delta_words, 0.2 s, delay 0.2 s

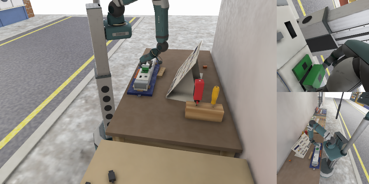R 34 587 1251, 3 89 45, -99 -3 11, 30, tips 15 15 125, 15 76 125, 6 44 68. Base. Camera 688, -2 54 84, 100 3 0

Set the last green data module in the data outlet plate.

R right 1 down 2 away 1 tipnear 1 cw 1 tipleft 1 close 15t500505500i500496499m500500500 B500500500
